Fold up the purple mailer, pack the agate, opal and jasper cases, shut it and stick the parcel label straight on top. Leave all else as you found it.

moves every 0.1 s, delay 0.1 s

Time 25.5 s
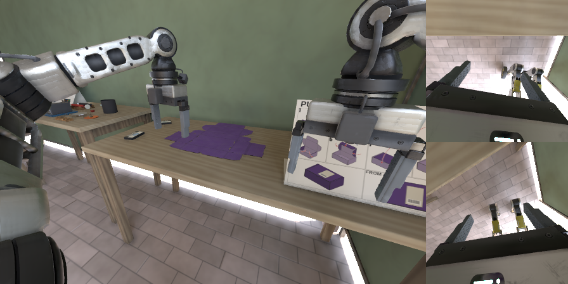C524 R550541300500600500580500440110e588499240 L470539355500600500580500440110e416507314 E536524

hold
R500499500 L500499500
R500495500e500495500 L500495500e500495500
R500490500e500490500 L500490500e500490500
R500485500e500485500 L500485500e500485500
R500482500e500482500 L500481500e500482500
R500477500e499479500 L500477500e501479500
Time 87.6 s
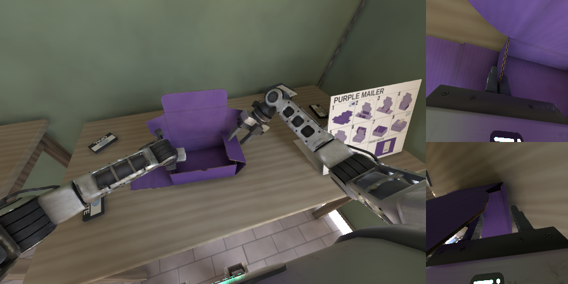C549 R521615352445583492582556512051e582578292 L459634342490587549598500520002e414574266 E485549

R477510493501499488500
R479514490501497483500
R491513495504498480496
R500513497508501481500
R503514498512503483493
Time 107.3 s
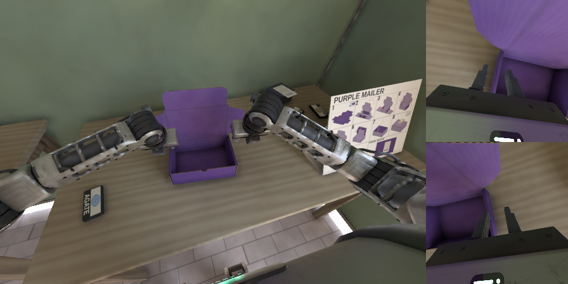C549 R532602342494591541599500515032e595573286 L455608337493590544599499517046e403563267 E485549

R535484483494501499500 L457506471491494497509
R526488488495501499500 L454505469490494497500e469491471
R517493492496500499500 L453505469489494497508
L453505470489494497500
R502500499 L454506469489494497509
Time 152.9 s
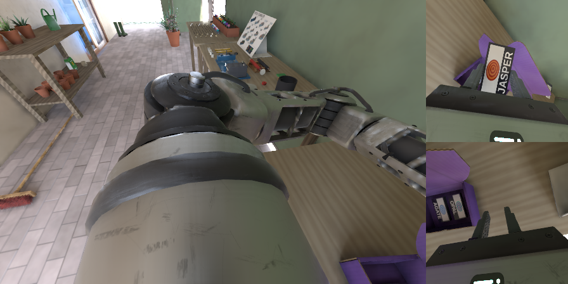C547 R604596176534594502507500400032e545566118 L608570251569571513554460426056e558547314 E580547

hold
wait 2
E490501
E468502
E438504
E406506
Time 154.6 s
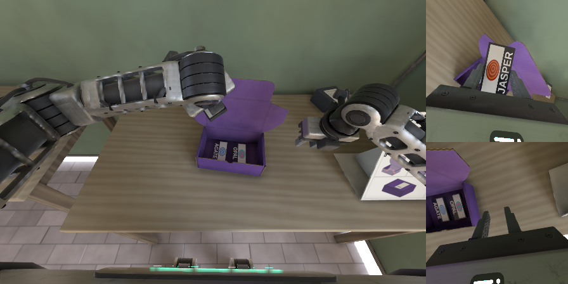C553 R564594326502594534600500495032e614564261 L489568339496571570580460545056e422545297 E496552

hold
hold
hold
hold
hold
L509515501496507504500
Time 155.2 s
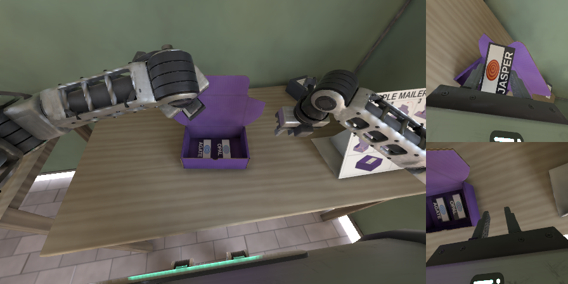C553 R558594330500594534600500501032e612564268 L482568338491571570577460550056e417545292 E492553

L518532502492515509500
L526545502490522512500
L529551501488525513500e516508503
L530554501487526513500e521508504
L529555502487525513500e524508504
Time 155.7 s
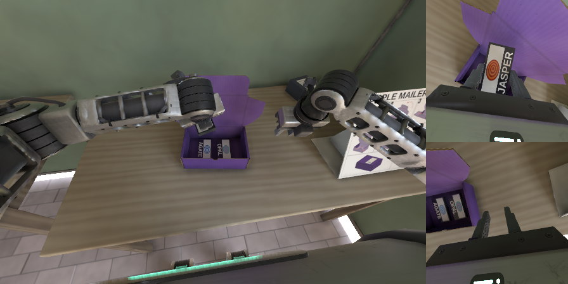C553 R558594330500594534600500501032e612564268 L497594339499584555598490517056e426550293 E492553

L523557501490521511500e524512502
L516555500493515508500e520516498
L508543499496508504500e513515496
L503531499
L500529500
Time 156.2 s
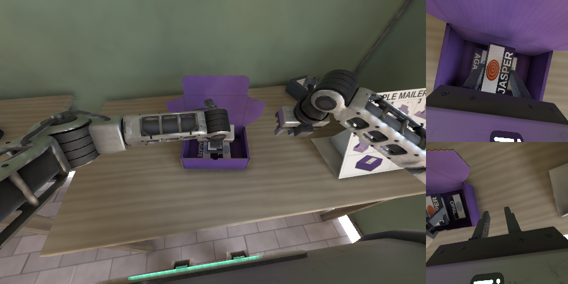C553 R558594330500594534600500501032e612564268 L503617339500588547600501498056e435557292 E492553

L500530500
L500525500
L500517499
L500509500
L500504500
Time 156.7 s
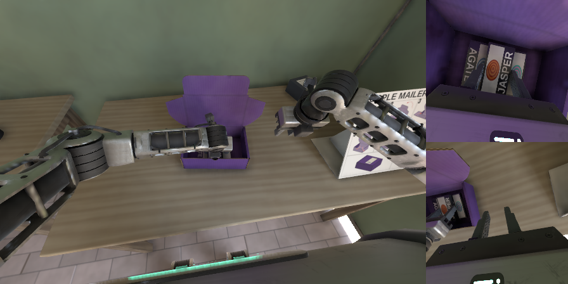C553 R558594330500594534600500501032e612564268 L503628339500588547600501498056e437563290 E492553

hold
hold
R497495504500490500500 L500501500500500500516
R494489507500479501503 L500500500
R492484510500470501500 L500491500
R491482511501465501500 L500479500e496488506
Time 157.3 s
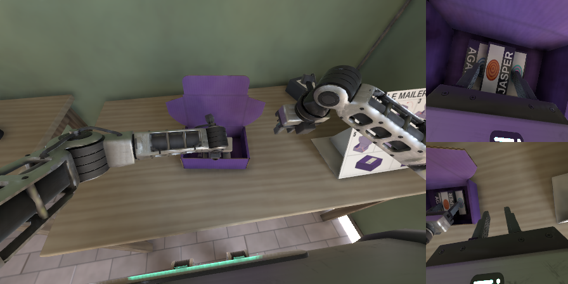C553 R556591332492594533598501522035e613561270 L503628339500588547600500498072e436562290 E492553

R490481511501463501500 L500465500e494482509
R490481511501462501500 L499454500e493479509
R490481510500461501500 L500449501e494477509
R490481510500461501503 L499451501500502500496e493476508
R491480510501462501500 L491464502499510501500
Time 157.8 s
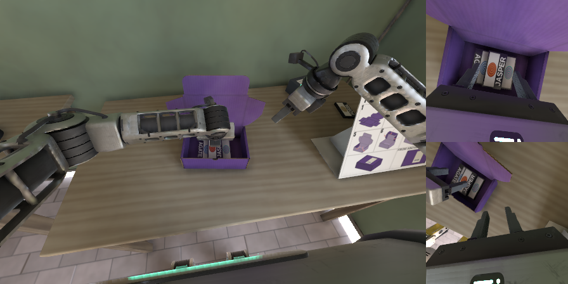C553 R551581338470593520559502580035e610557278 L503606339501588547600500498072e433551295 E492553

R492480511501463501500 L480477504498520501490
R493483517501468501500 L472481505498530501500
R494485524501475500500e481484528 L467478505498536502484
R496491530501485500500e481483526 L465476504498538502500
R497498533501493500500 L464475504498539502494
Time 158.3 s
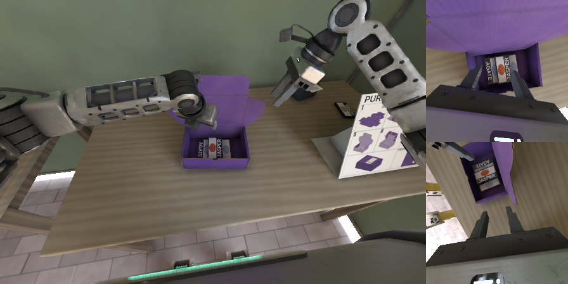C553 R547571348463593501506502600038e600550293 L490592341520590539587502451056e411541290 E492553

R495508526 L463475504497539502500
R494515515 L463475504497539502494
R495515507 L463475503498539502500
R496512502 L463476504498538502497
R497507500 L467478511498534502500
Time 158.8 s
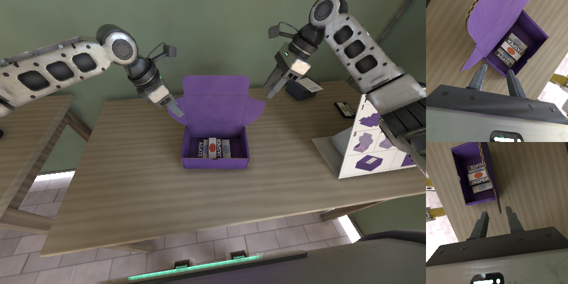C553 R545576357462593500502501600038e594551297 L469578344537592513533501406041e400534284 E492553

L475481519498527502500
L487489528499517501500
R501500500 L496497532500508501500
L503507525500503501500
L507515516
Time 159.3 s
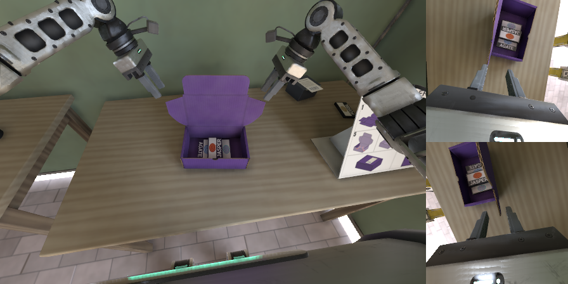C553 R544577357463593500502501600038e594551297 L460572356537593498498498400041e413530292 E492553

L506516507
L504512502
L503507500
hold
hold
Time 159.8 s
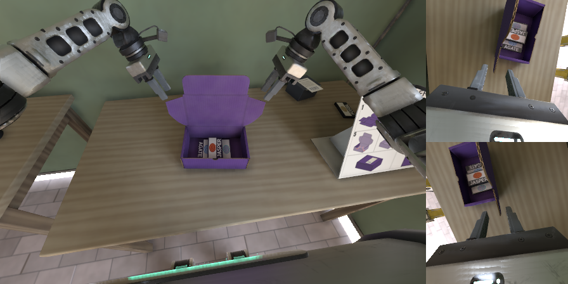C553 R544577357463593500502501600038e594551297 L463578359537593498498498400041e416532294 E492553

hold
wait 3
L500499501
hold
hold
hold
